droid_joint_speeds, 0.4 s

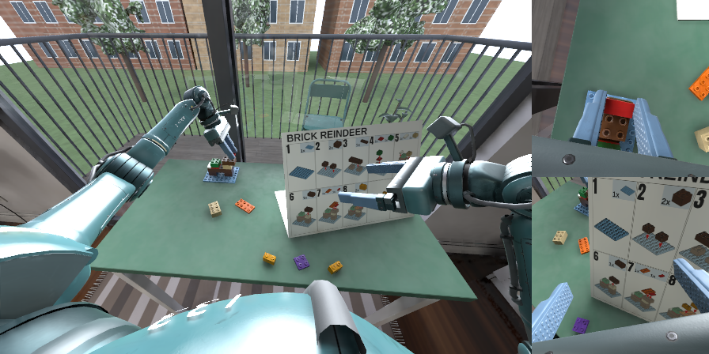R joints 33 32 -15 132 -113 87 -3, 425 -93 227, 45 69 -56, 85 -52 5, 110. L joints 66 34 -37 55 -107 99 -68, 605 294 111, 8 -40 -91, -98 -20 0, 31. Torso joints 288. Base. Camera 110 23 483, 72 21 -67, 28 -96 0

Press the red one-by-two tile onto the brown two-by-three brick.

[0.00, 0.00, 0.00, 0.00, 0.00, 0.00, 0.00, 0.00, -0.03, 0.00, -0.01, 0.00, 0.00, -0.03, -0.01, 0.99, 0.000, 0.000, 0.000, 0.000]
